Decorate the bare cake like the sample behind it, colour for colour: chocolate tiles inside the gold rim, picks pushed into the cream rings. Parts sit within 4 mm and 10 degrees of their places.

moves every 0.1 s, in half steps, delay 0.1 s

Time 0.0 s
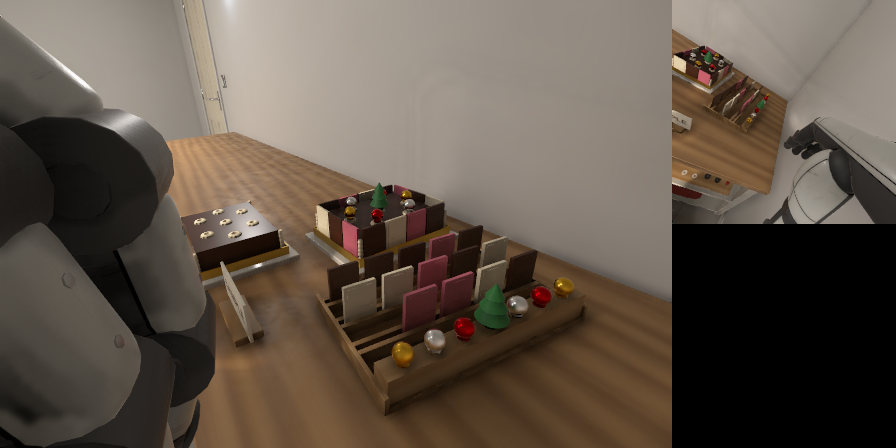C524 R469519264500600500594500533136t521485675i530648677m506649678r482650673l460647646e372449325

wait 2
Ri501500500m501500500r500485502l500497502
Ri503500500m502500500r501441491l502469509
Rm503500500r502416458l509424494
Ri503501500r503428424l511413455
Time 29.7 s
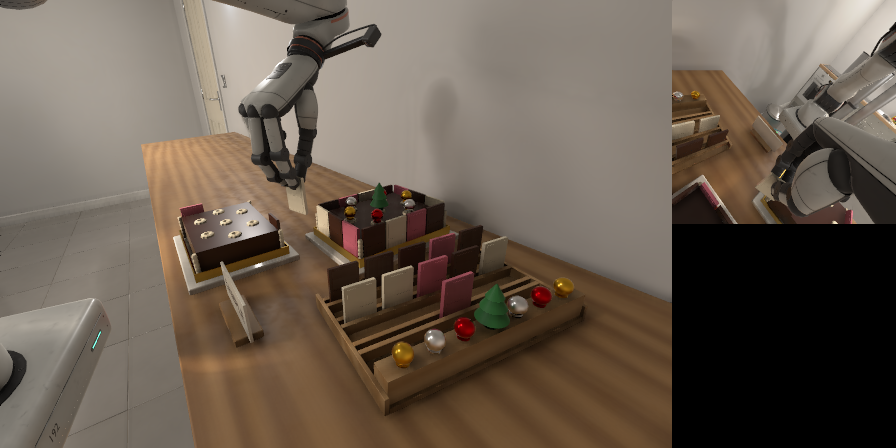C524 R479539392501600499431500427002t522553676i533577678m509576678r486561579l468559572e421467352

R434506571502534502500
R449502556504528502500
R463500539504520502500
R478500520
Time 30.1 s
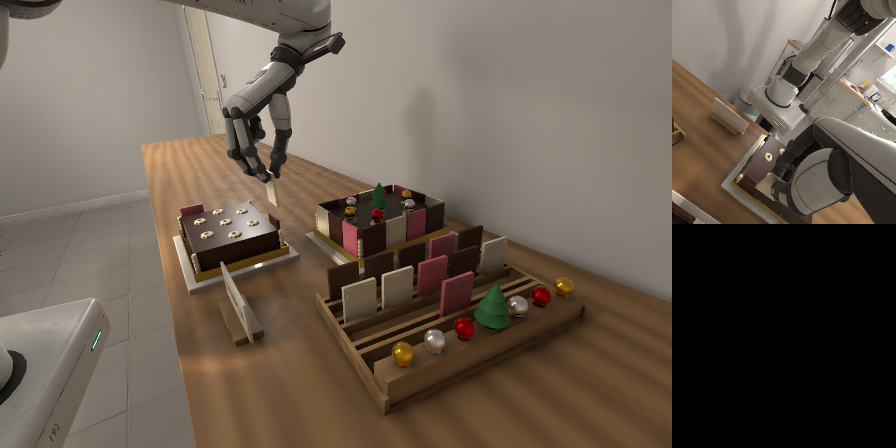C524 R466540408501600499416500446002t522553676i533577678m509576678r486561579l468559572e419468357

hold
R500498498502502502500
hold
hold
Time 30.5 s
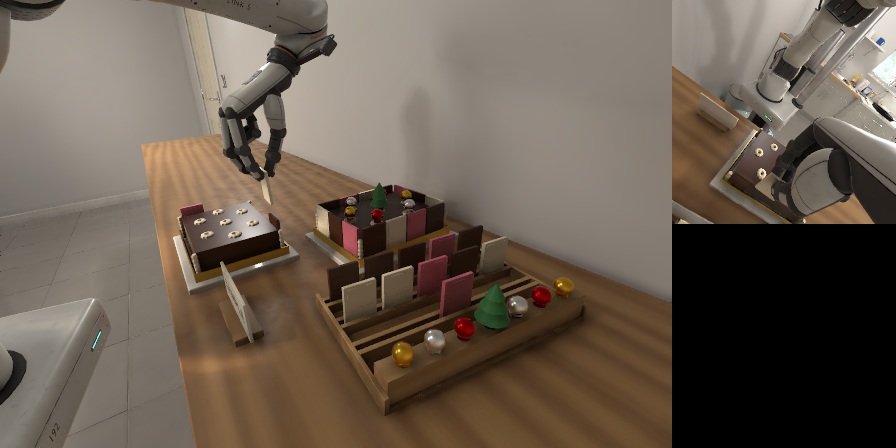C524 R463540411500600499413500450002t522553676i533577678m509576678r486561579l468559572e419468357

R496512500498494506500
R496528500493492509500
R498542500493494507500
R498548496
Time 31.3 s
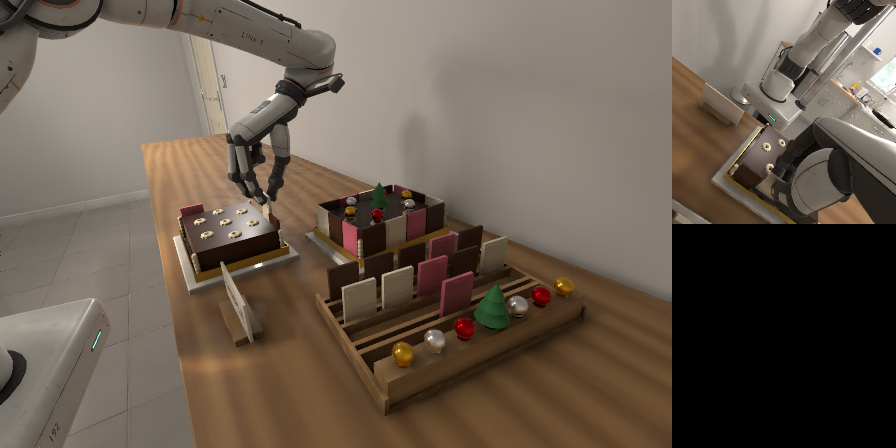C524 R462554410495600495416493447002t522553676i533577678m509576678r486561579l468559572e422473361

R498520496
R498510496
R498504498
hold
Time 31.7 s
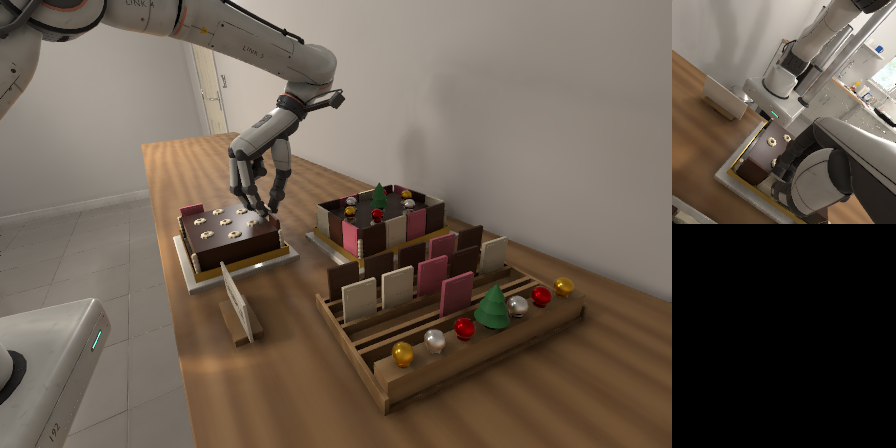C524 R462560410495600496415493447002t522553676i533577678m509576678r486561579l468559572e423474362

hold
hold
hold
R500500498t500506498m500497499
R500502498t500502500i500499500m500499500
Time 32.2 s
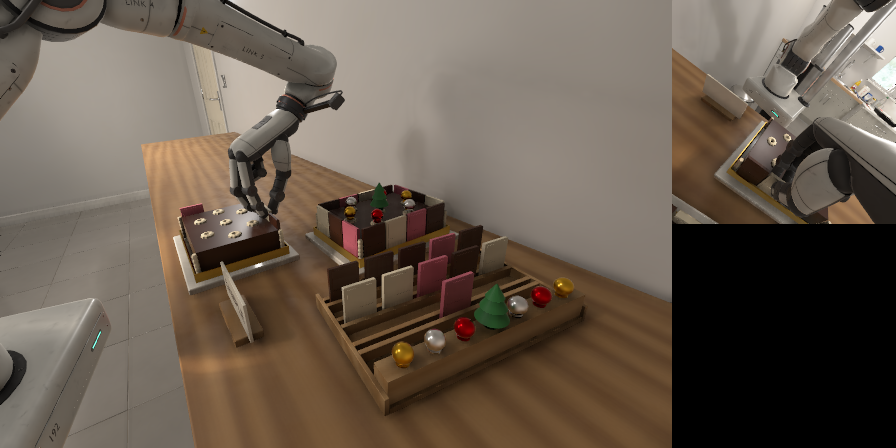C524 R462560410495600496416493447002t522553676i533577678m509576678r486561579l468559572e423474362

Rt500499500i500501500m500501500
Rt500499500i500502500
Rt500498500i500502500m500502500
R498494498t500498500i500503500m500503500
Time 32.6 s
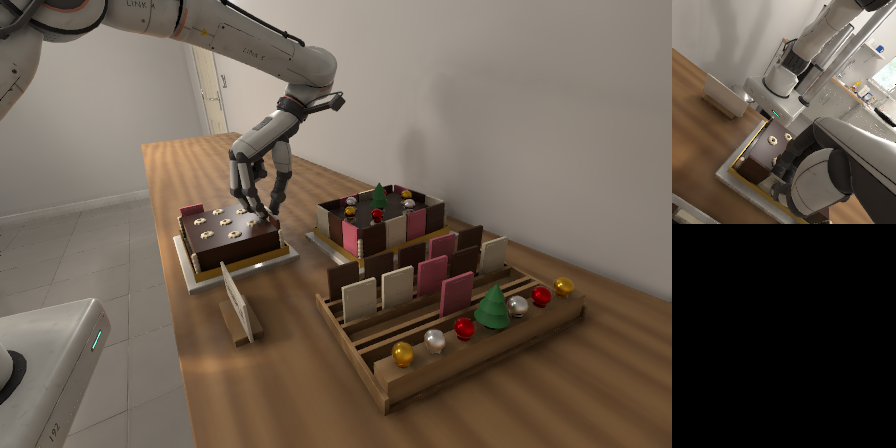C524 R462561410495600496416493447005t521552676i533578678m509577678r486561579l468559572e423474362

R498476496500498500500t500494500i500507500m500507500r500499502l500499502
R505454492500494500500t500495500i500507500m500508500r500500505
R522442478500482498500t500497500r500499506l501497507
R541446459500470498500r500495507l501499504
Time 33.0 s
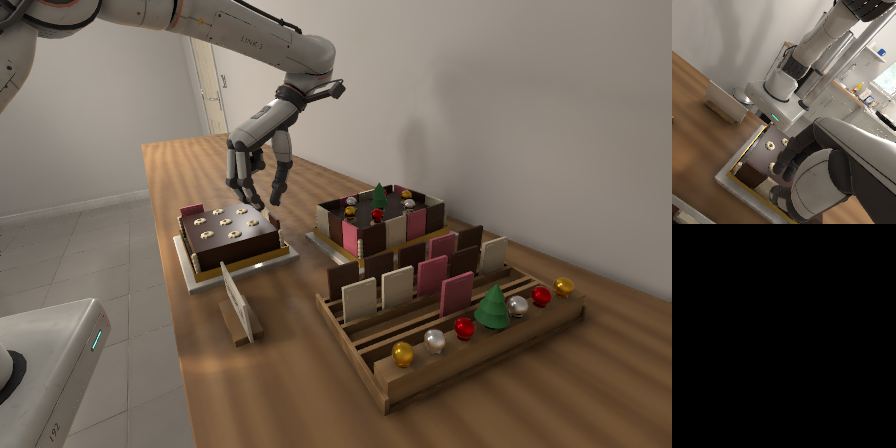C524 R463554409495600496418494443017t521546676i533585678m509585678r486561583l468558574e422473361

R556464446500466500500r500496506l501498508
R563484439500466500500r500498506l501499506
R567496435500464498500r500501505l501499506
R567500435500464498500r500500503
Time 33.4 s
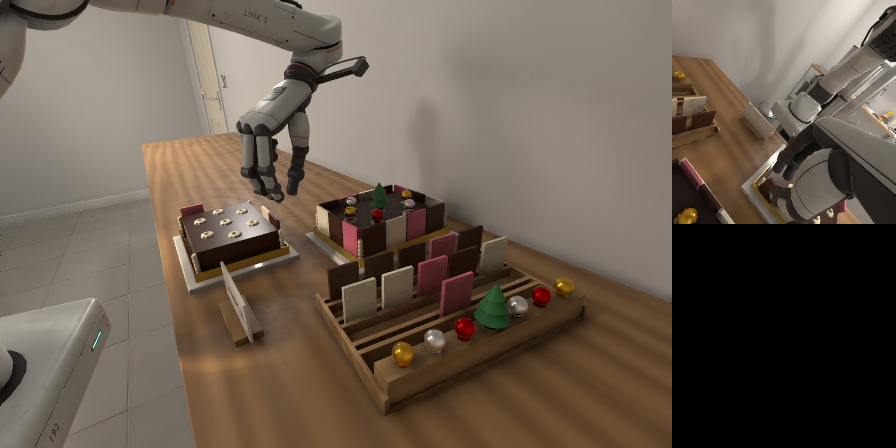C524 R476547397497600497435495424019t521546676i533586678m509586678r486557591l469556583e423471358

R567504435498464498500r500500502
R567504435498464498500
R567502435500464498500
R570502433500464498500
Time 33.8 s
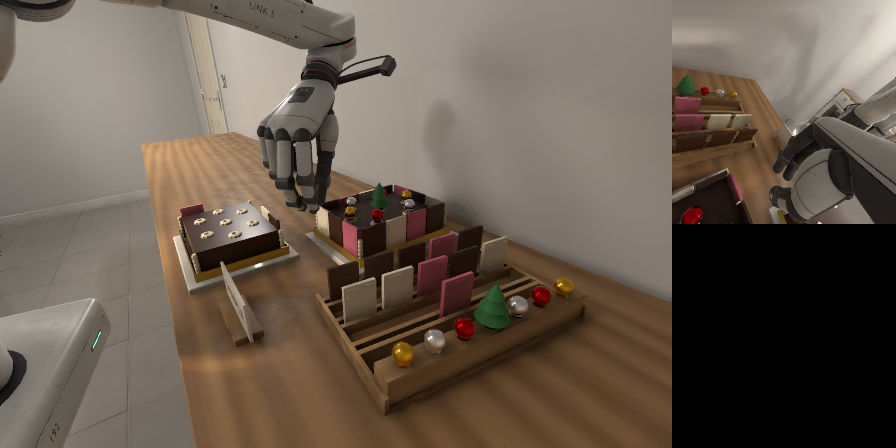C524 R491548384498600497458496409019t521546676i533586678m509586678r486557593l470556585e424469354

R569502435500464498500
R567502435500464496500
R567502435502464496500
R567502435502466498500
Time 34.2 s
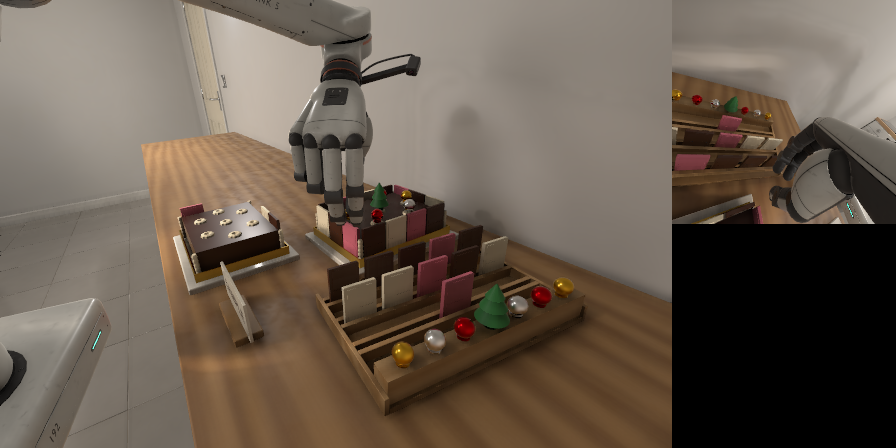C524 R508549368499600498487498401019t521546676i533586678m509586678r486557594l470556585e425466346

R569502435500466498500
R569502435500464496500
R569502435502464496500
R570504433502464498500
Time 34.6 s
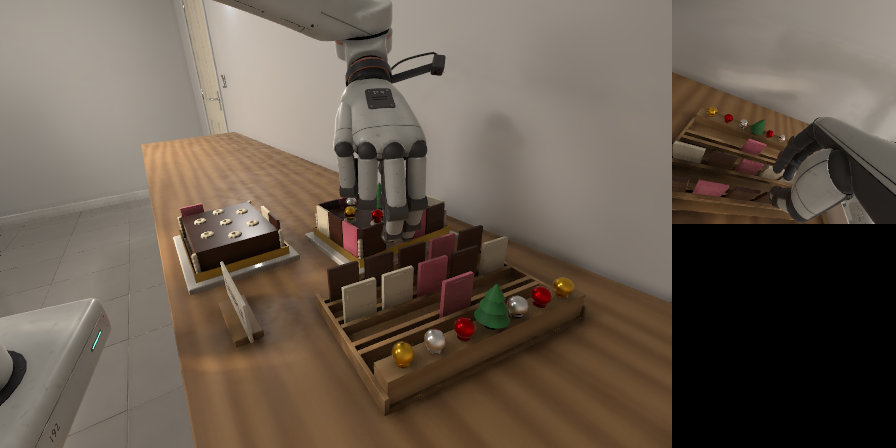C524 R522550356499600499510499401019t521546676i533586678m509586678r486557594l470556585e425465342

R567508437500464498500
R559514444500468496500
R541522459500476496500
R524524474500482496500
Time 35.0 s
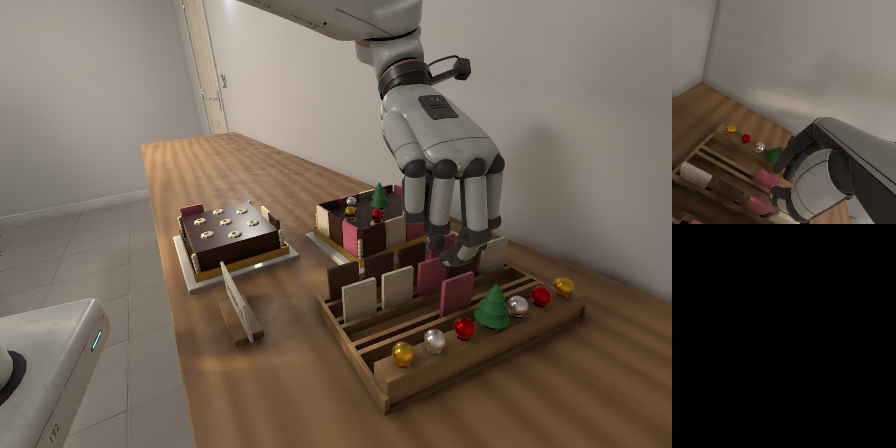C524 R535553344499600500534500406019t521546676i533586678m509586678r486557594l470556585e427464336

R511516489
R502504496500496498500
hold
hold
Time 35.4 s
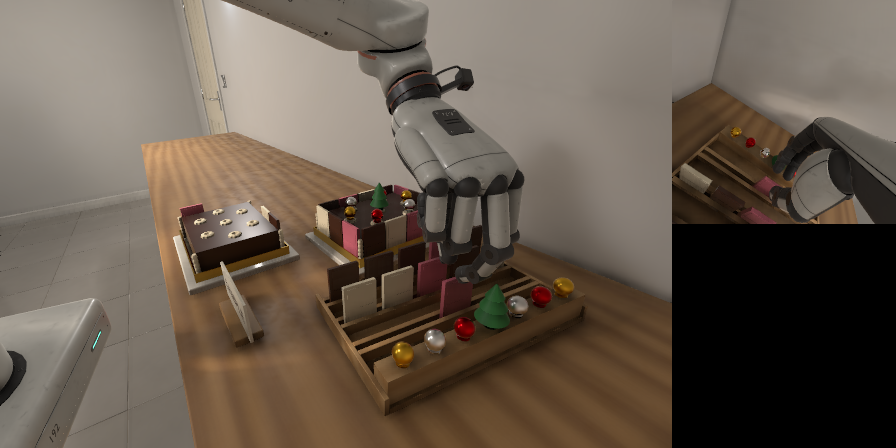C524 R538556342499600500541500409019t521546676i533586678m509586678r486557594l470556585e428464334

R498516498t500502500i500497500m500497500
R498530498t500505500i500494500m500494500
R498530498
R498516498t500504500i500494500m500494500
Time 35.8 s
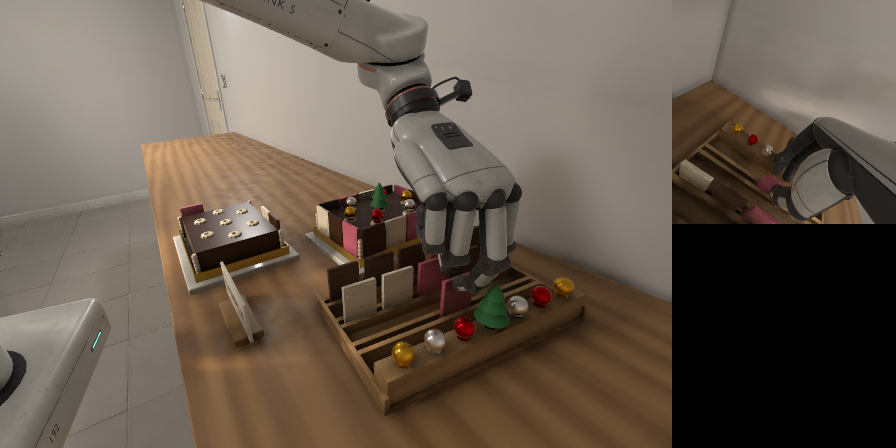C524 R538560341500600500541500409012t521549676i533583678m509582678r486557594l470556585e428465335

R498506498t500504500i500494500m500494500
Rt500504500i500494500m500494500
Rt500504500i500495499m500495499
Rt500503499i500498499m500499499
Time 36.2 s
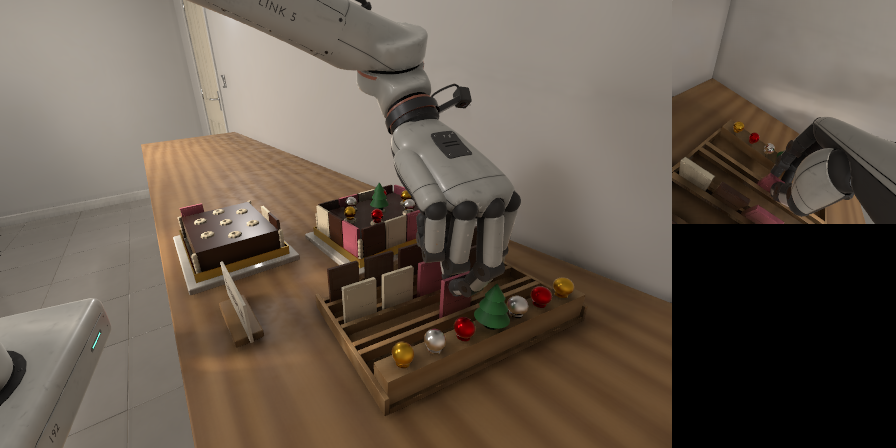C524 R538561341500600500541500409003t521552677i534577679m509576679r486557594l470556585e429465335

R498500500t501507497i499497498m500498498r500501497l501500497
R498494500t501511496i499496498m500496497r500500496l501501496
R498470500r500500496
R498442500500502500500i499495498r500500496l501501496
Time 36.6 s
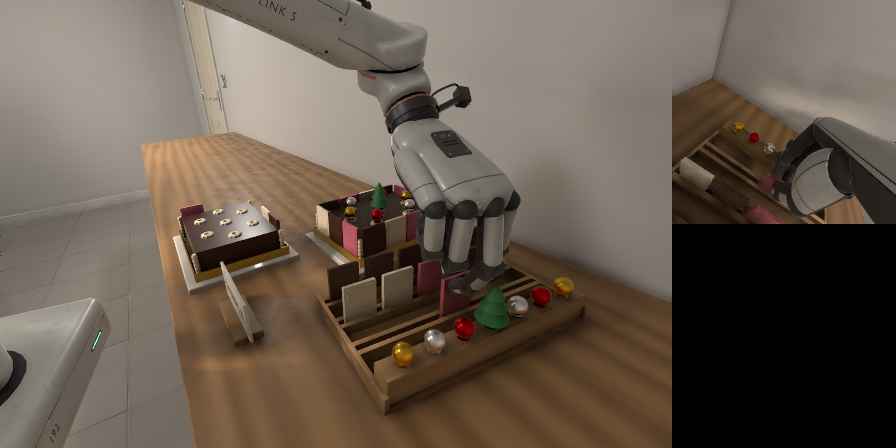C524 R538561341500600500541500409002t522553676i534576678m509576678r486557590l470556582e429465335

R496416502500514500500r500500496
R490406505500524500500m499495498r500500496l501501497
R464418521500530500500r500501496l500501497
R437440537500534500500
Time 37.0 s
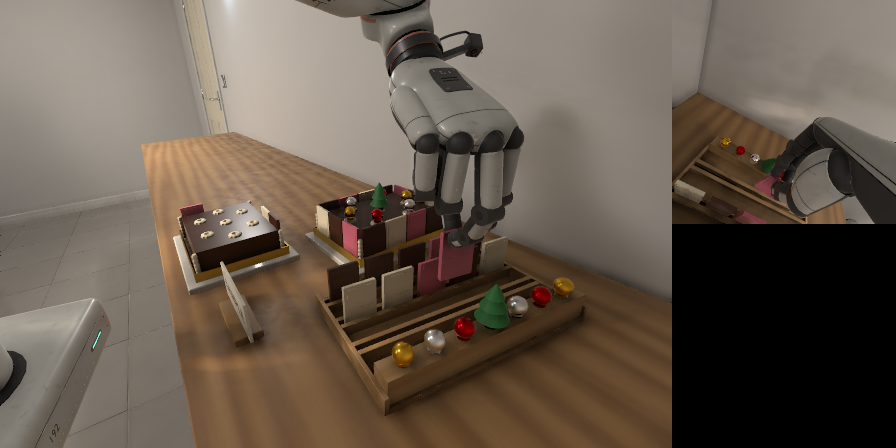C524 R534541344501600500526500403002t521553676i534576678m509576678r486558585l470557577e426463335

R422468548500534502500r499501496l500501497
R414486551500536502500
R412498553500536502500r499501497l500501497
R411502555500534504500
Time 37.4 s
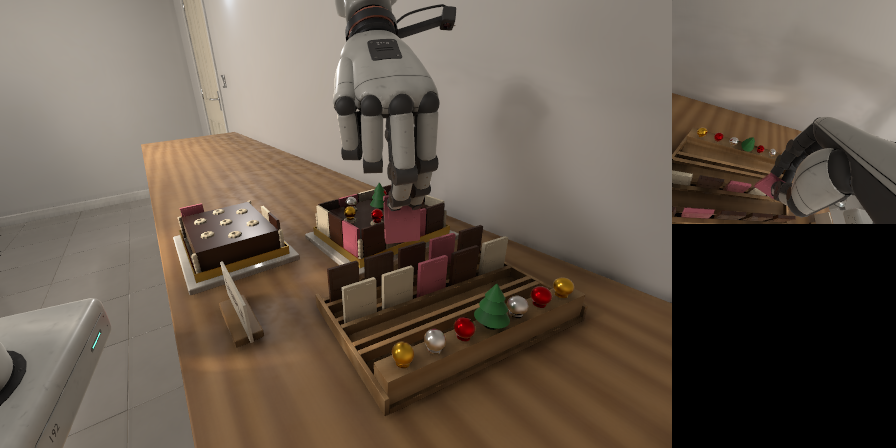C524 R519537353502600500503500400002t521553676i534576678m509576678r486558582l470559574e422462338

R411504557500534504500r500502498l500501498
R413504559500534504500
R415504563502534504500
R419506566502536502500r499502499
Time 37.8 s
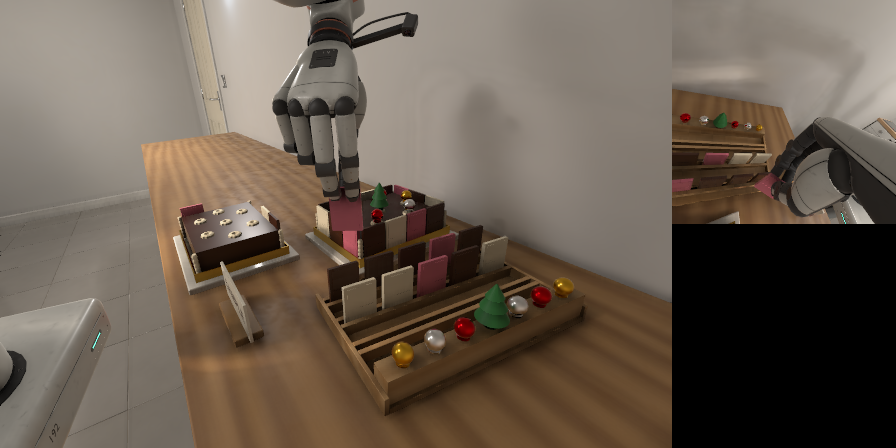C524 R498537368501600500474500403002t521553676i534576678m509576678r486560580l469560572e418461343

R420506568502536502500
R424504572502534504500
R428504575502534504500
R430504577502536504500
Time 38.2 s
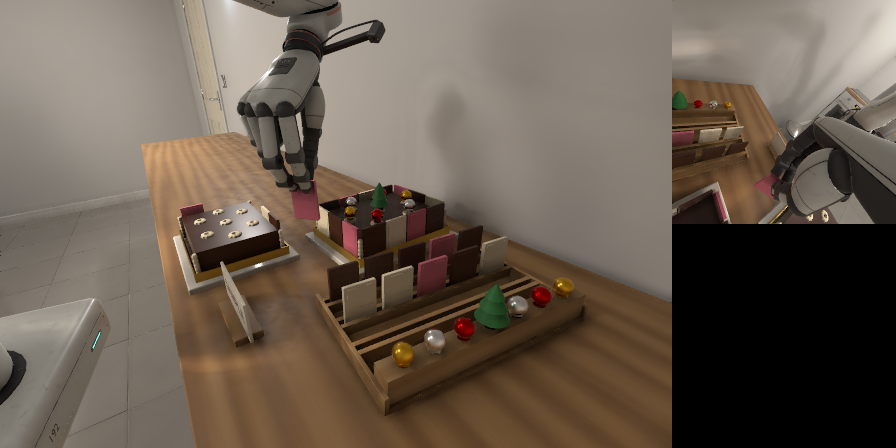C524 R484538382501600500453500412002t521553676i534576678m509576678r485561579l469560572e417462347

R432504579502536502500
R435504581502534502500
R439504583502534502500
R445504582502534502500
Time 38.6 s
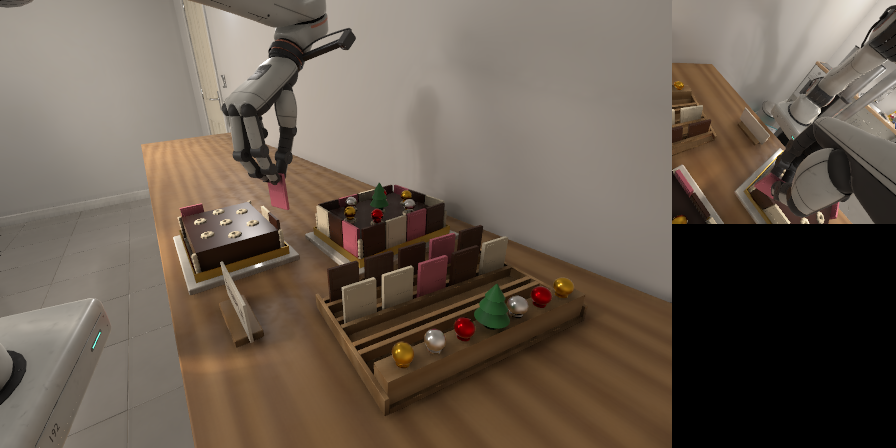C524 R468539403501600499429500430002t521553676i534576678m509576678r485561579l469560572e417467356

R450502578502532502500
R454502573504530502500
R463500559504524500500
R472500544504518500500
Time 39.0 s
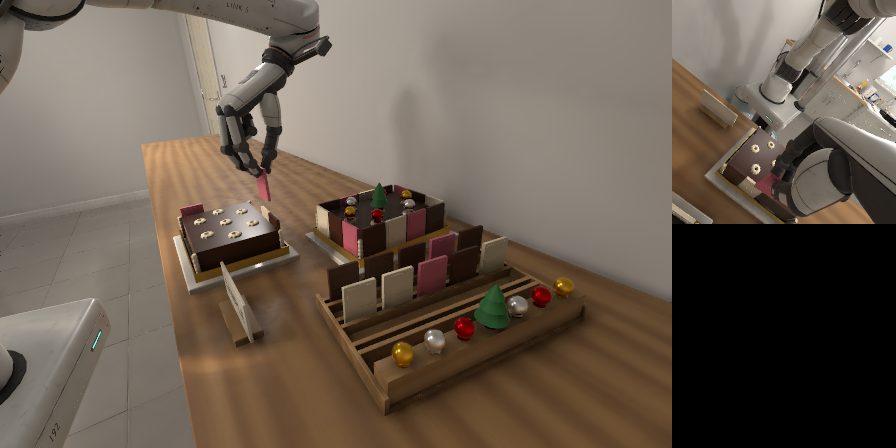C524 R459540417500600499416499445002t521553676i534576678m509576678r485561579l469560572e418471361

R486498523
hold
hold
R498498498
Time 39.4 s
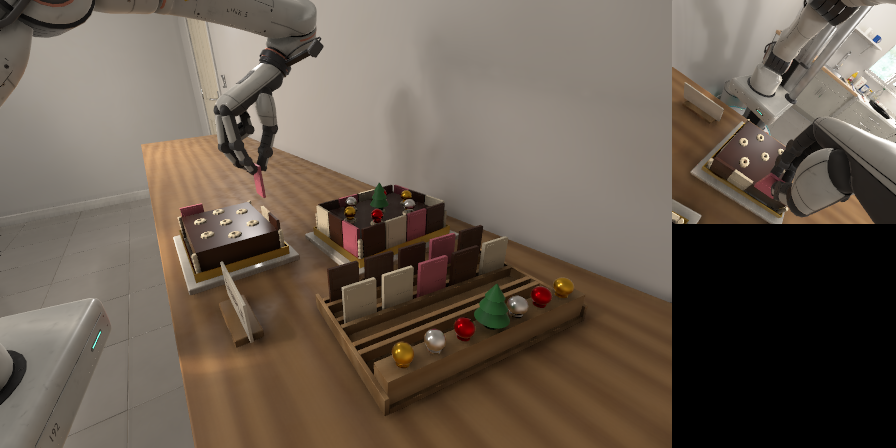C524 R457540422500600500413500450002t521553676i534576678m509576678r485561579l469560572e418472363

R498502498
R496514498500500504500
R494530498499500508500
R494542498500500506500
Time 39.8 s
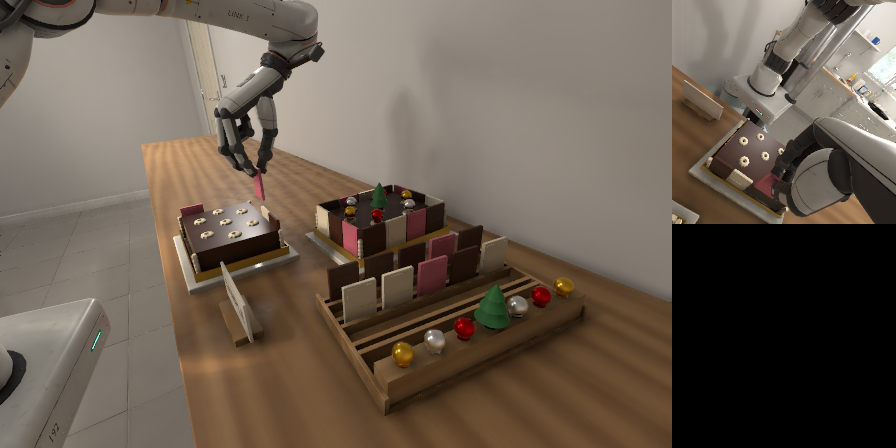C524 R456542422498600500413498450002t521553676i534576678m509576678r485561579l469560572e419472363

R496548496
R498546494
R498544494
R498536494
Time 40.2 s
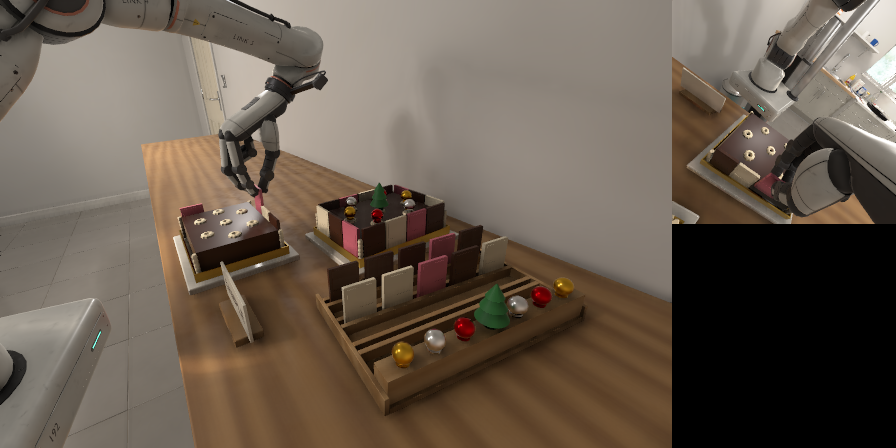C524 R456553421496600499413496450002t521553676i534576678m509576678r485561579l469560572e420474365

R498530496
R498522498
R498514498
hold
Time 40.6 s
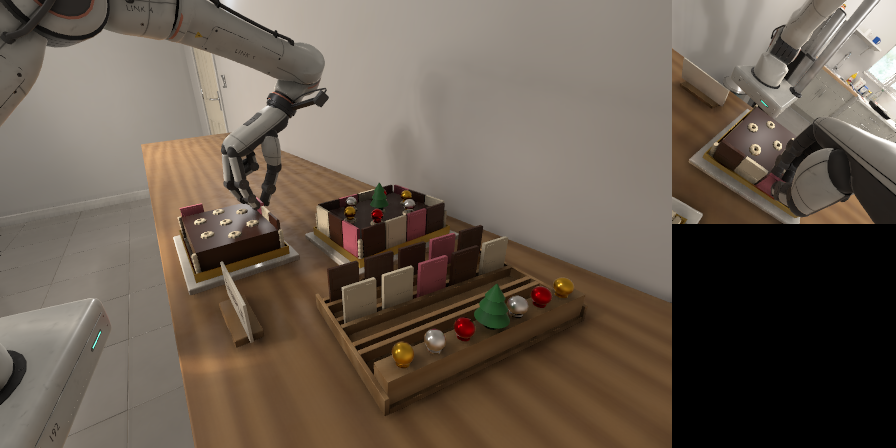C524 R456560421496600499413496450002t521553676i534576678m509576678r485561579l469560572e421475365

hold
hold
Rt502510497
Rt502507498i499496499m500496498
R500500498t500502500i500499500m500499500
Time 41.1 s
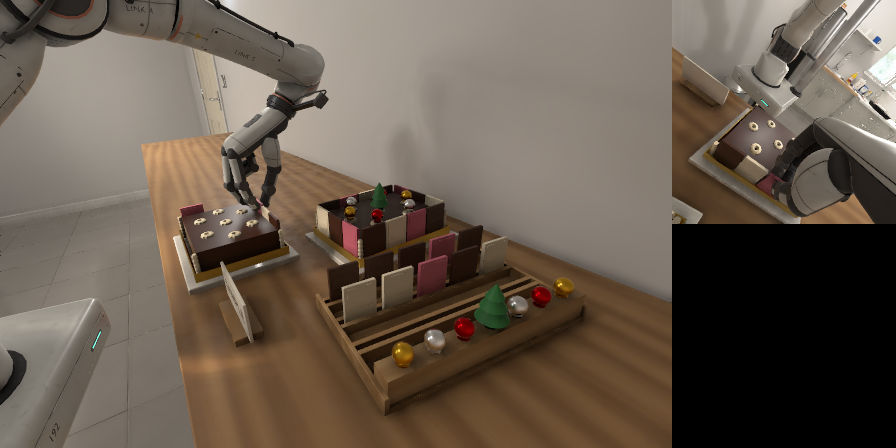C524 R456560421496600499413496450002t521553676i534576678m509576678r485561579l469560572e421475365

R500502498t500499500i500501500m500501500
Rt500499500m500502500
Rt500498500i500502500m500502500
Rt500498500i500503500m500503500
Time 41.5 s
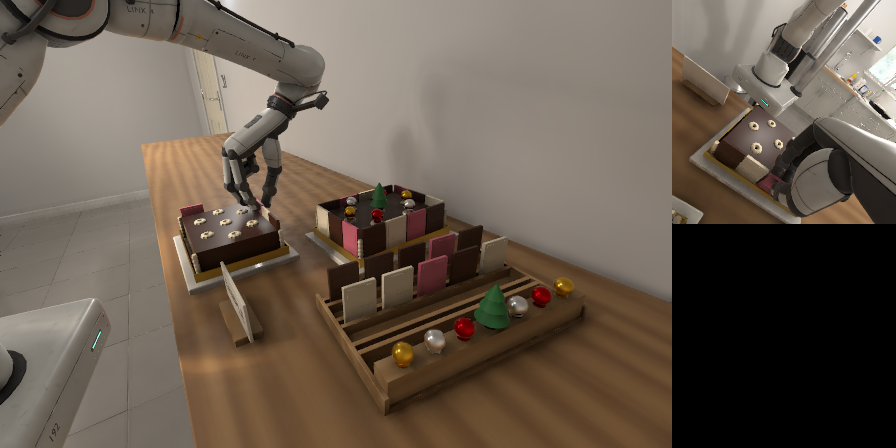C524 R456561421496600499413496450005t521551676i534577678m509578678r485561579l469560572e421475365

R498496496t500494500i500508500m500507500r500499502l500499502
R500474496500498500500t500495500i500508500m500508500
R507452493500492500500t500497500r500497508l500498506
R532448476500480500500r500498505l502497508
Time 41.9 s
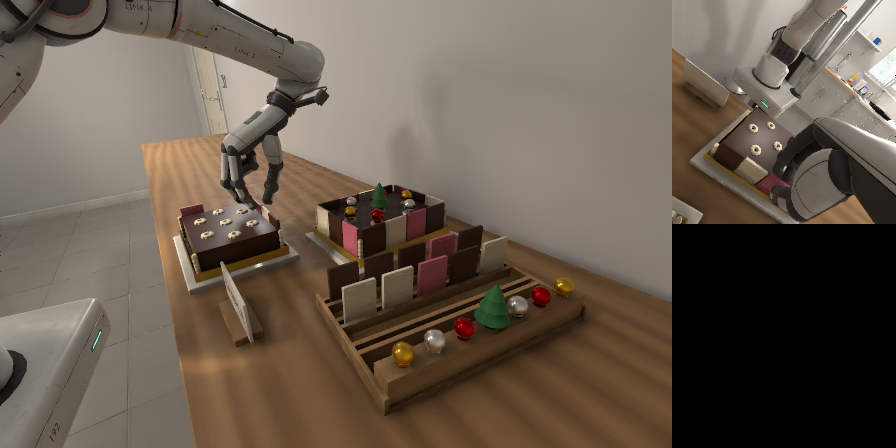C524 R456556421496600500415497448019t521546676i534586678m509586678r485559582l468558575e420474365

R557456458500470500500r500498509l501498505
R572474448500466500500r500499507l501500502
R577488444498464498500r500499506l500500502
R579500442498462498500
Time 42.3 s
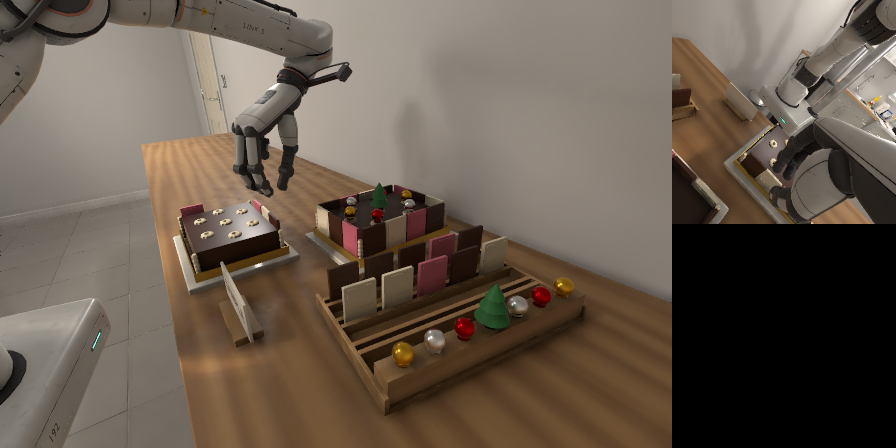C524 R469549412496600500428497431019t521546677i534586678m509587678r486557591l469557580e422475363

R581502442498462498500l500500502
R581500440498464498500r500500501l501500502
R581500442498464496500
R581500442498462496500
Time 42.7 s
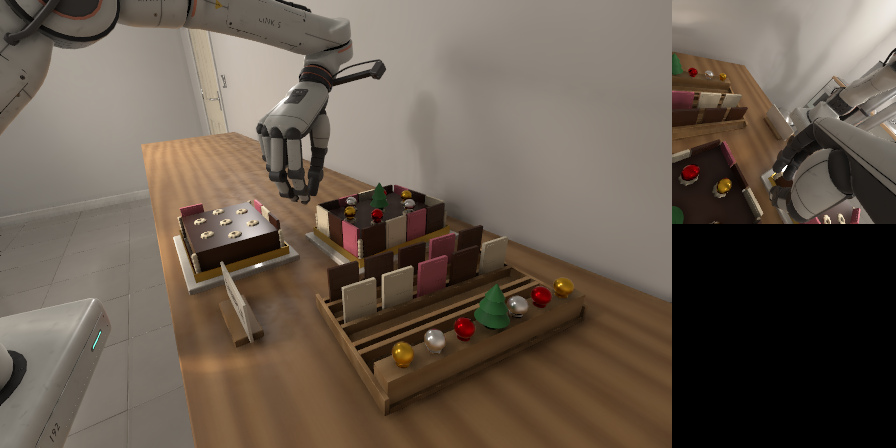C524 R487549400497600499450498414019t521546677i534586678m509587678r486557594l469556583e426476361

R581500442498462498500l501499501
R581500442500464498500
R581502440500464496500
R579500442500462496500l500500501
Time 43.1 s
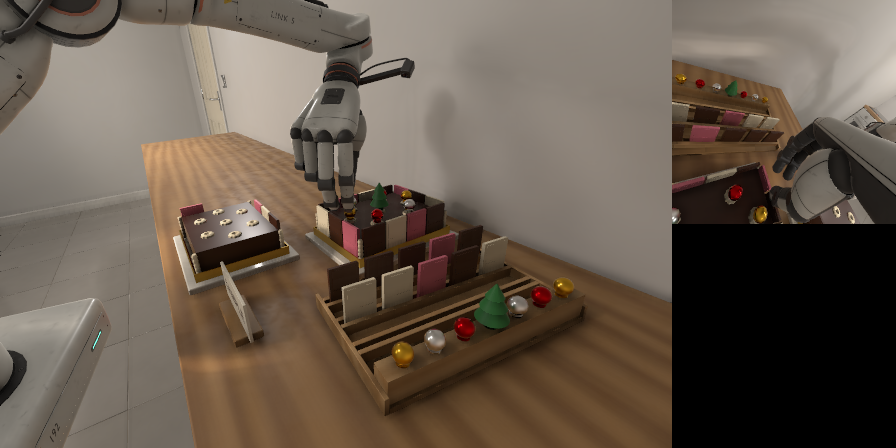C524 R505550387498600499476498403019t521546677i534586678m509587678r486557594l470555584e430476357

R579498444500462496500
R583498442500464496500
R581500442500464496500
R581502442502462496500
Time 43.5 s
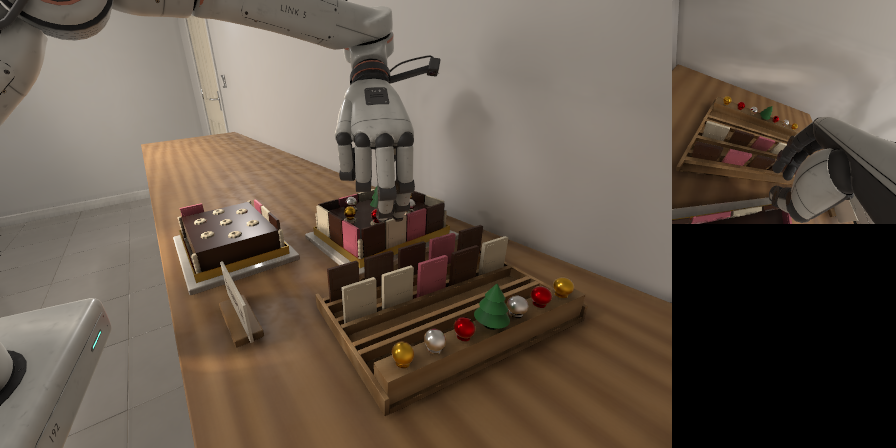C524 R523550375498600499503499400019t521546677i534586678m509587678r486557594l469556585e432475352

R581502442502464496500
R577504444500466496500
R570510449500466496500
R551520462502472498500
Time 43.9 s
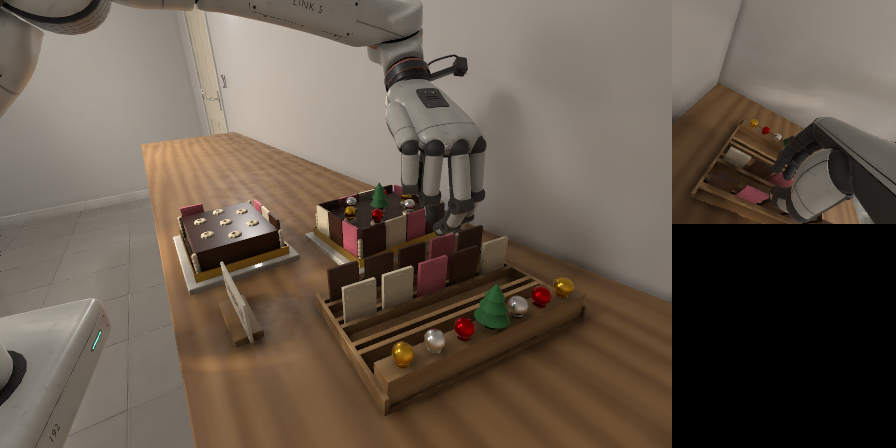C524 R540551363499600500530500405019t521546677i534586678m509587678r486557594l469556585e435474346

R530526478500482496500
R513518489500490496500
hold
R500498498
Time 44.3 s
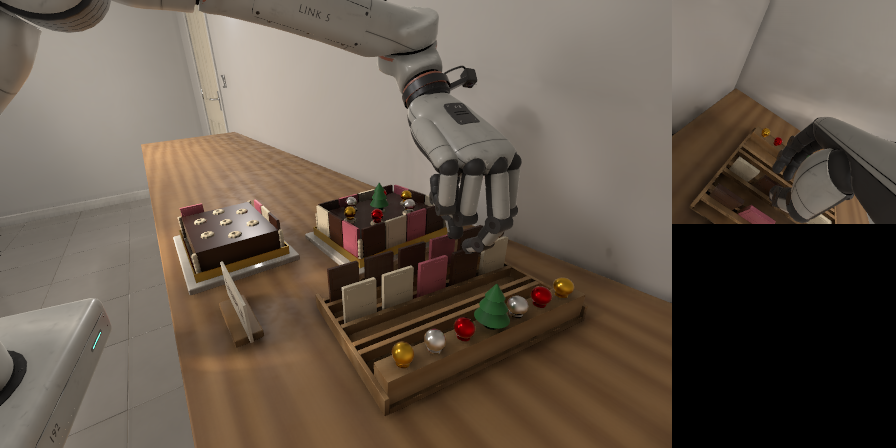C524 R546556359499600500541501409019t521546677i534587678m509587678r486557594l469556585e437474343

hold
R500502500t500502500i500497500m500497500
R500516498t500505500i500495500m500494500
R500528498i500495500
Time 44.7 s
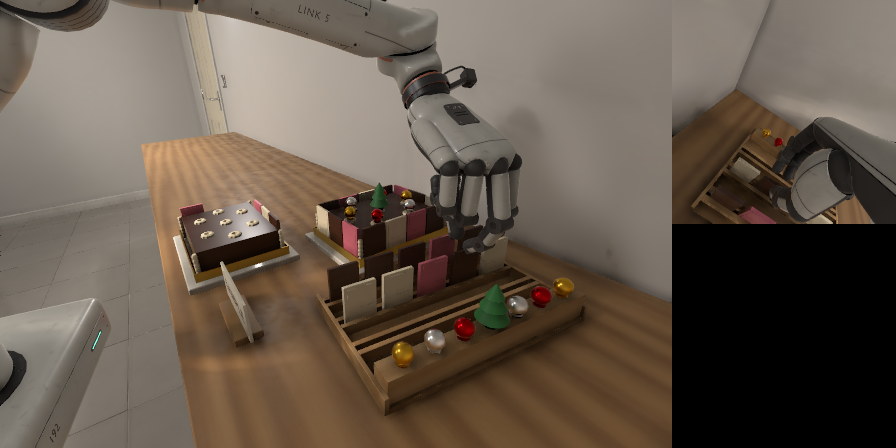C524 R546556359500600500541500409017t521547677i534585678m509585678r486557594l469556585e436474343

R500526498t500504500i499494500m500494500
R500516498t500504500i499494500m500494500
Rt500504500i500494500m500494500
Rt500504500i500494500m500495500
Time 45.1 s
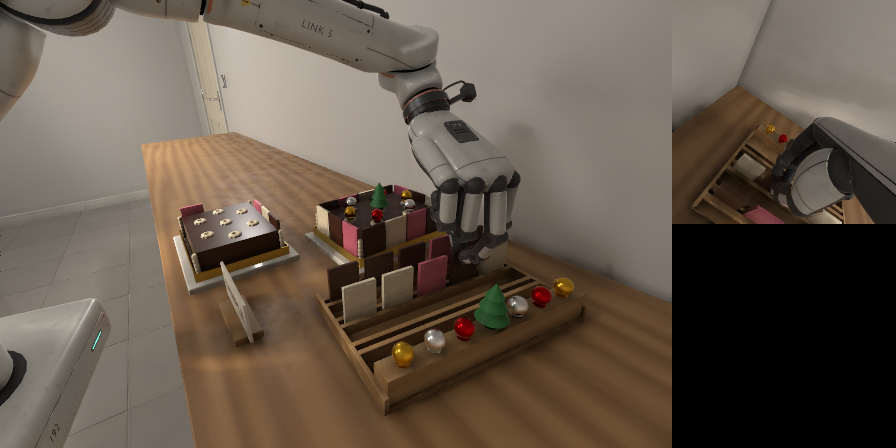C524 R547561359500600500541500409004t522552677i533578678m509578678r486557594l469556585e438475344

Rt500503499i500499499m500499499r500500499l501500499
Rt500507497i499498498m499498497r500501497l501500497
Rt501511496i499497498m499496497r500500496l501501496
R498494498r500500496l501501496
